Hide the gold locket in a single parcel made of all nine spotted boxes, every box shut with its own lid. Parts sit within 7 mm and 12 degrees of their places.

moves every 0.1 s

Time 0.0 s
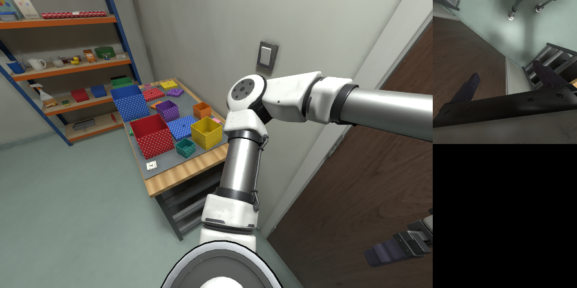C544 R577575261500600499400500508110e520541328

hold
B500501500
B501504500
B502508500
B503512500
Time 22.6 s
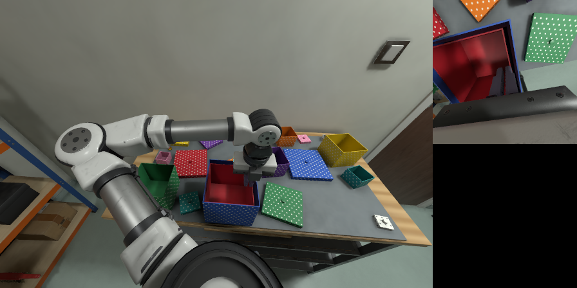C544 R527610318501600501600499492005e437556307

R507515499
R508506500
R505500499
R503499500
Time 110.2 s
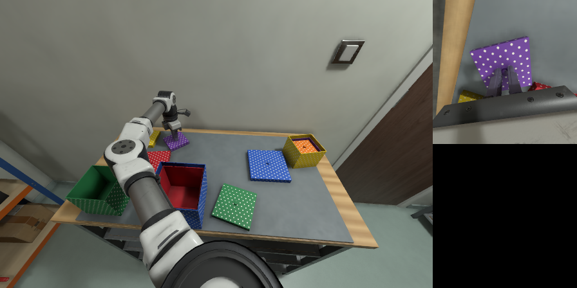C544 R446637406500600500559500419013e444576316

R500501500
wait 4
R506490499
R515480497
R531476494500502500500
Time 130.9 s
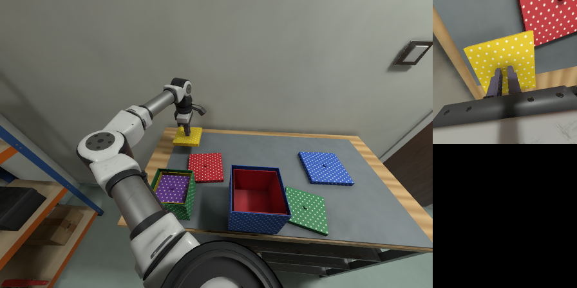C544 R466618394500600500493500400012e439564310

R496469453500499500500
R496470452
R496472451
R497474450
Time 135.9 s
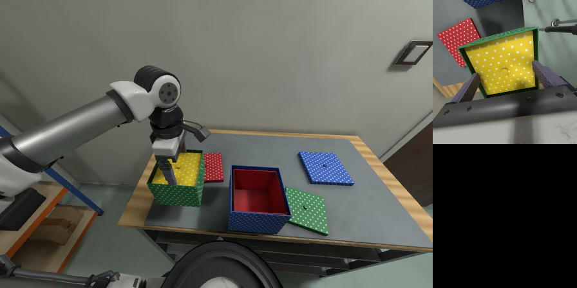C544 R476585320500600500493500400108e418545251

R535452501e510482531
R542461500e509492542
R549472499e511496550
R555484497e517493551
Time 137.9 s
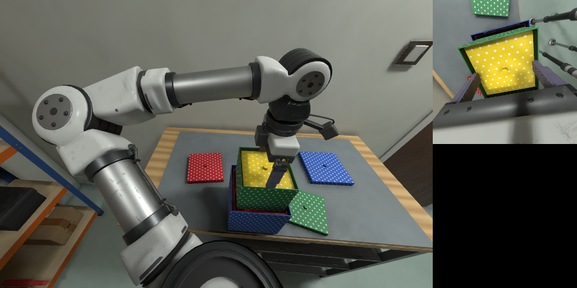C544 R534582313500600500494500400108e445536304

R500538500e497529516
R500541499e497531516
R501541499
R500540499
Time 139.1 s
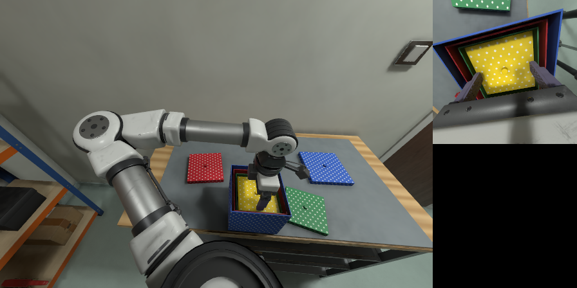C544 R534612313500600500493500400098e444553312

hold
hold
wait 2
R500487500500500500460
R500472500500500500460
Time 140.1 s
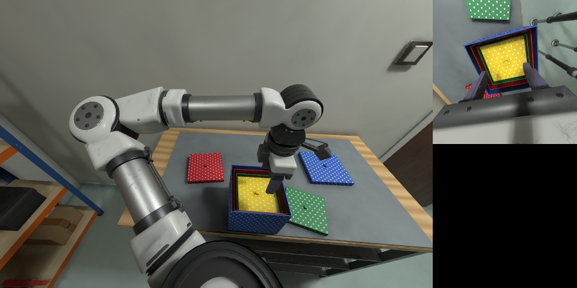C544 R540593313500600500489500401065e448545312

R551489499500510500460e553495534
R554499498500510500470e557508538
R551512498500510500500e554511532
R546524498500509500500
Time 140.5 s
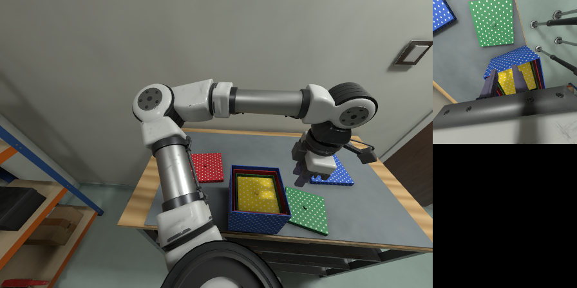C544 R561594312499600500475500403028e470545325

R537536499500507500500
R530545499500506499500
R525549499500505499500
R524550499500505499500
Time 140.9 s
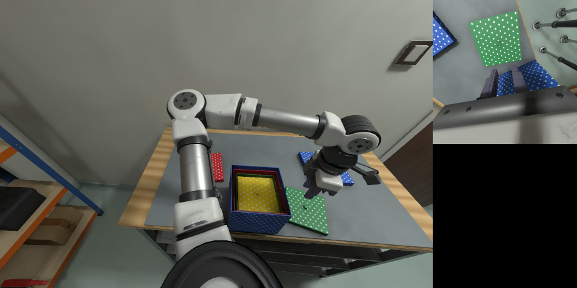C544 R573612311500600500467500405028e484551332

R523547499
R521543499500502500500
R517534499
R512524500
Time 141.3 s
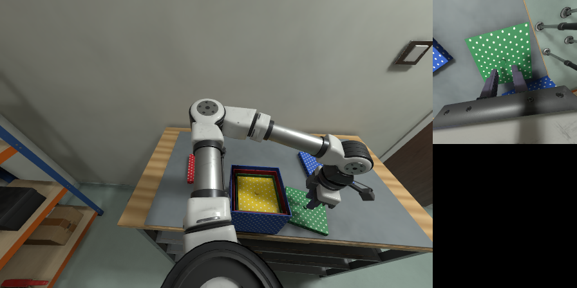C544 R581628311499600500465499406028e495558335

R506512500
hold
R500500500
hold
R500501500
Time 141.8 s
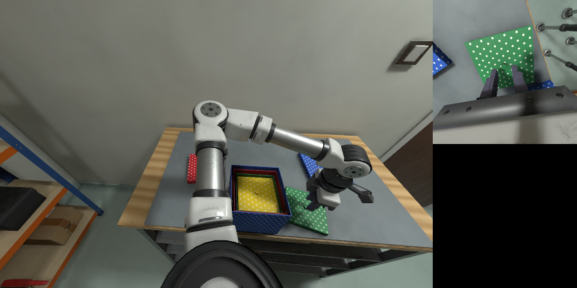C544 R582630311500600500465500406028e497560336

R499505501
R499511501
R499516501
R500517500500500499472
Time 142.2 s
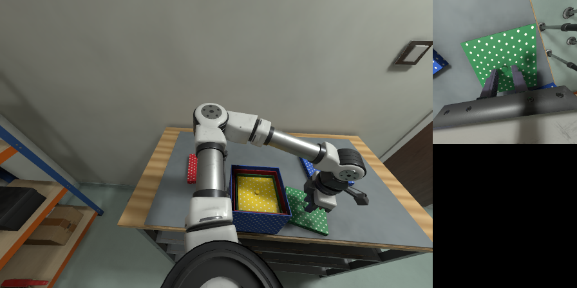C544 R582635312500600500465500406028e497562336

R500512500
R500505500
hold
hold
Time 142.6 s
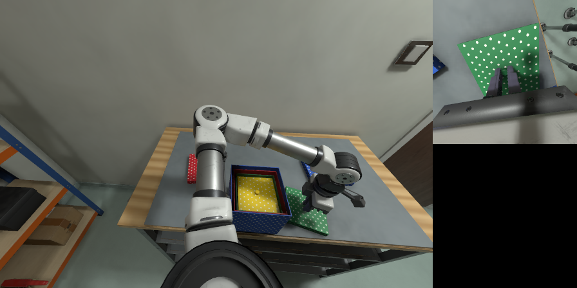C544 R582637312500600500465500406012e496563336

hold
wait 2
R500487500
R500472500
R499458501
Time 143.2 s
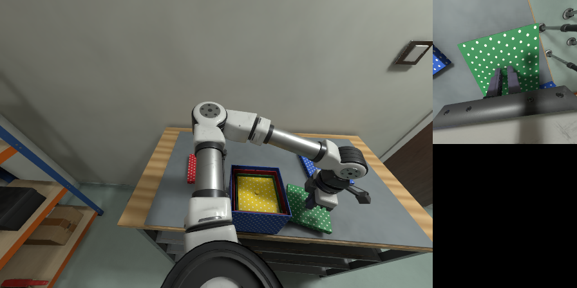C544 R582630312501600500465500406012e496561336

R497451501
R495447501500499501500
R494446500
R493446501500499500500
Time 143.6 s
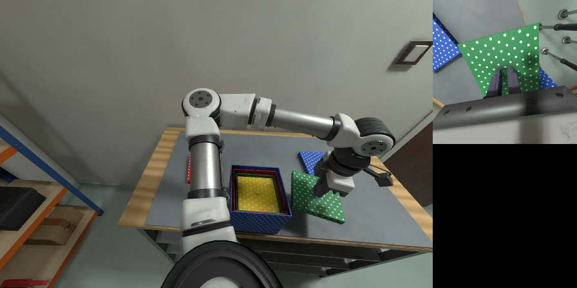C544 R580608312500600500466500406012e493550333

R492446501500499500500e490480492
R487448501500497500500e488483492
R481452501500496501500e483482490
R467467501500494500500
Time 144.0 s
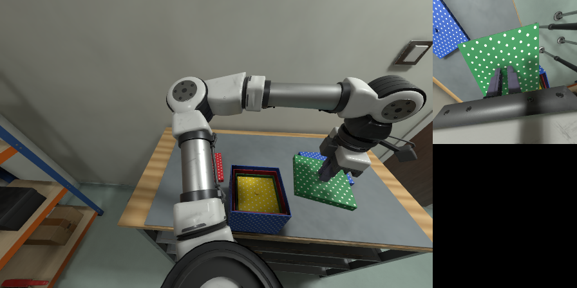C544 R574587312500600500470500405012e487543329

R455482501500491500500
R447494501499490500500
R445498502499489501500
R445501502500489501500
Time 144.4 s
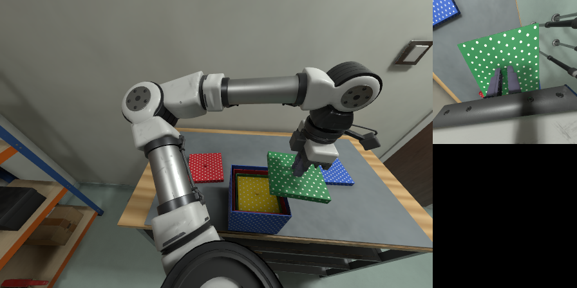C544 R552584312500600500484500401012e467543323

R446504501500490500500
R454515500500493500500
R464525500500496501500
R478528501500498501500
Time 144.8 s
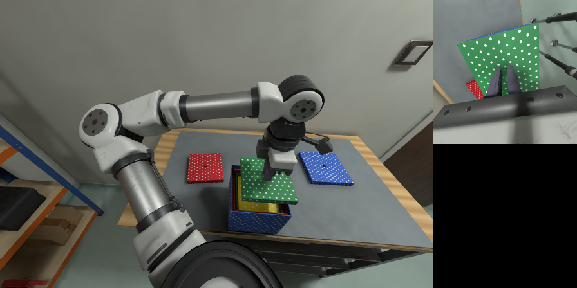C544 R535591313500600500493500400012e448549314

R489523500
R496514500
hold
hold
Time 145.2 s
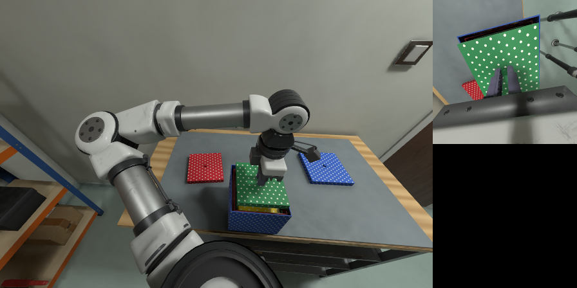C544 R533596313500600500493500400012e444553312

hold
R501503500
R502508499
R502513499
R501517500
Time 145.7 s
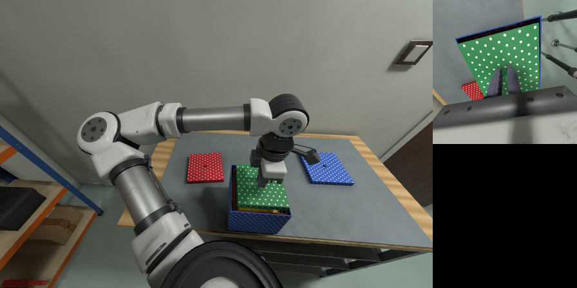C544 R534599313500600500493500400012e444554313

R500518500
R500516500
R500514500
R500514500
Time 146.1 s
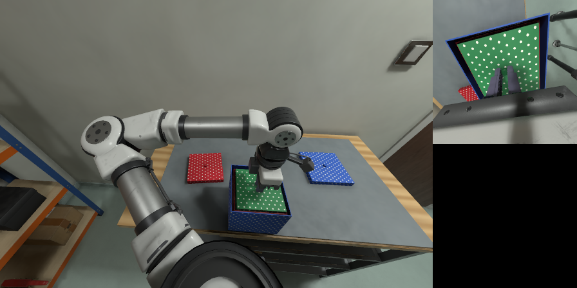C544 R534606313500600500493500400012e444557313

R499511500
R498508500
R498505500
R499504500500500500516
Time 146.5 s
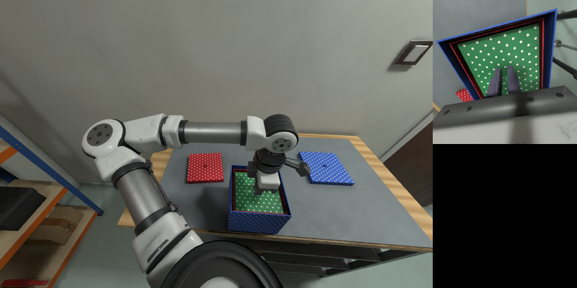C544 R533610313500600500493500400012e443559313

hold
R499500500
hold
hold
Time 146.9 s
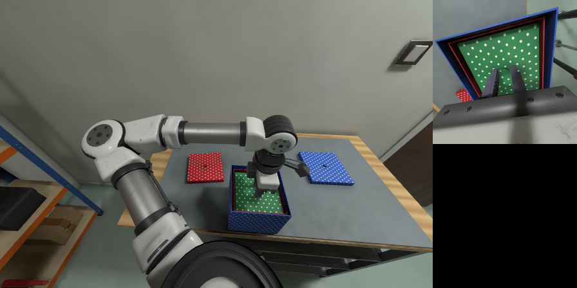C544 R533610313500600500493500400028e443559313

hold
hold
hold
R500485501
R497472504
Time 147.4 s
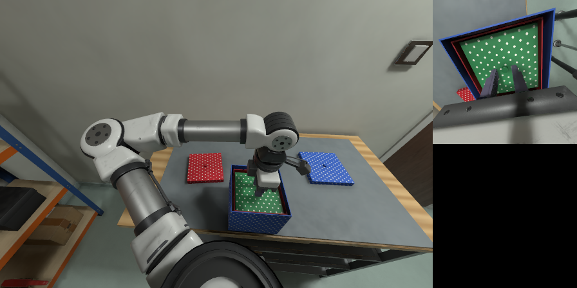C544 R533606313500600500493500400028e443559313

R484472517500499500500
R470482531499498500500e476497476
R461491541499496500500e473496470
R459497543500496500500e477500473
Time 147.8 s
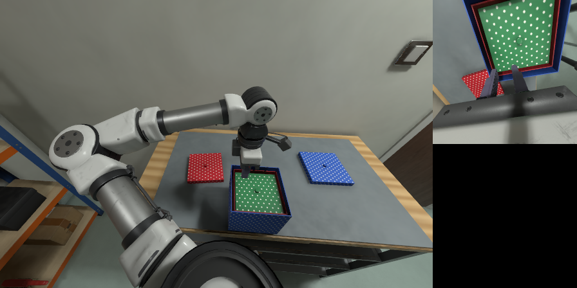C544 R521600326500600499497499400028e436556305

R460502543500496501500e482505480
R461508542500496501500e486496480
R462517541500496501500e488498483
R465526538501497500500e490509489
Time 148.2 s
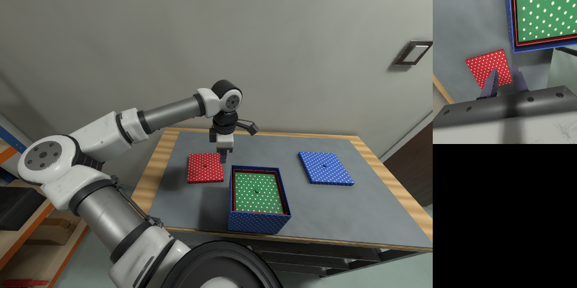C544 R505604343500600499502499400028e429556297

R469537533501497500500
R473544529
R477546526500498500500
R479543524
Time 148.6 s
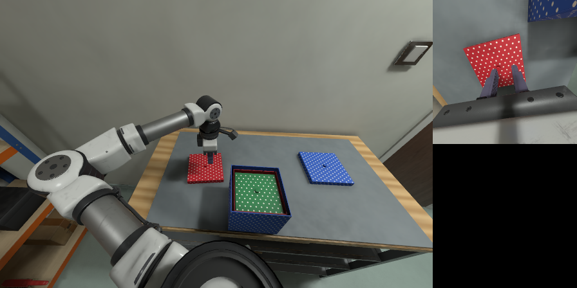C544 R494621355501600499506499400028e426565295

R483535519
R488525513
R495513507
hold
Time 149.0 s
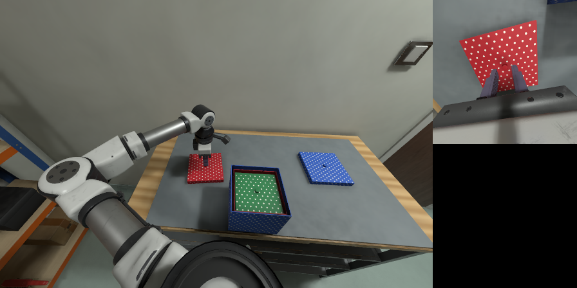C544 R489630360501600500506500400028e426571296

R500500500
hold
R500501500
R499505500
R498511500
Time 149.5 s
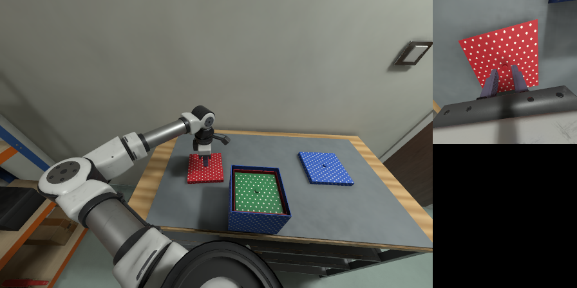C544 R489631360500600500506500400028e426572296

R498515500
R499517500500500500472
R500512500
R500506500
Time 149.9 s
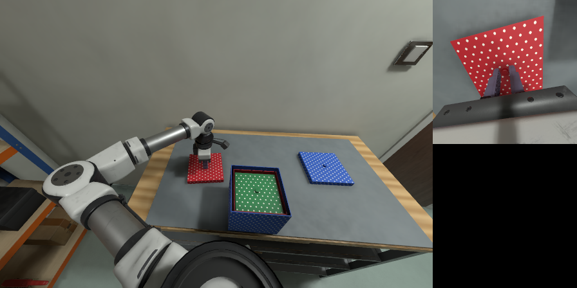C544 R489637360500600500506500400014e426574295

hold
R500501500
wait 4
R500486500
R500470500
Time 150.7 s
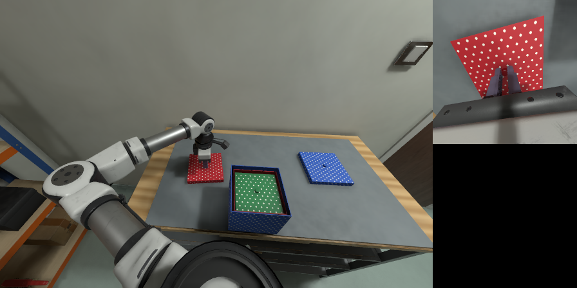C544 R489635360501600500506500400012e426574295

R501453499
R503446497
R504442496
R504442495e505474499
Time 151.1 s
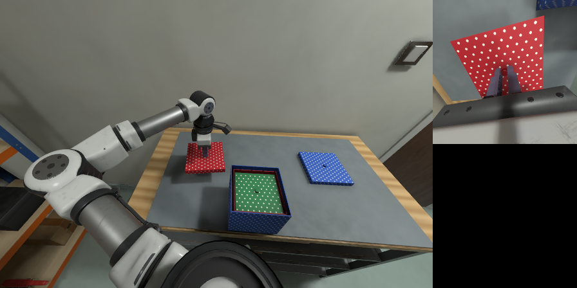C544 R490614359500600500506500400012e427563295

R505442493e506474499
R508444490e507474499
R517453481500502500500
R527466471500503500500
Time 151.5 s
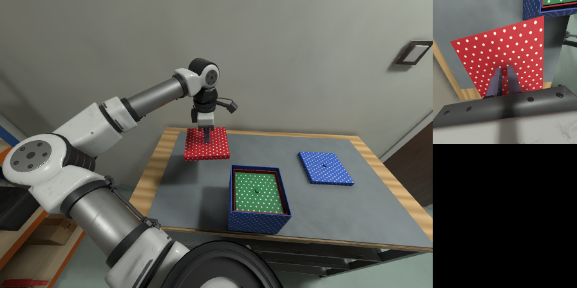C544 R494592354500600500505500400012e429552294

R535482463500504500500
R538493459500504500500
R540499457500504500500
R540500457500504500500
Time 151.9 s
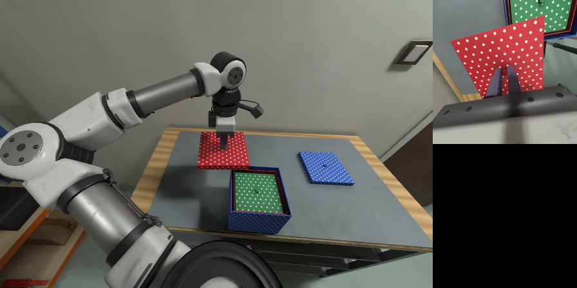C544 R509587338500600501499501400012e432547294

R540501457500504500500
R540502457500504499500
R538508459499503499500
R534515464e518505525
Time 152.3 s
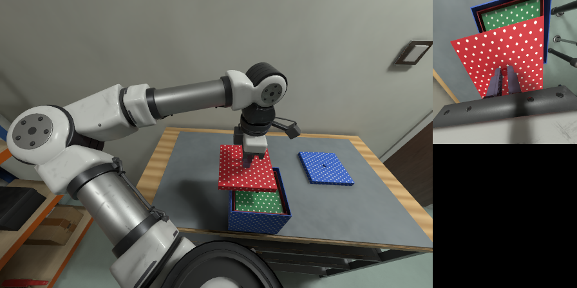C544 R525588320500600501494501400012e438541299

R523520476e513513524
R513521487500501499500
R505514495
hold
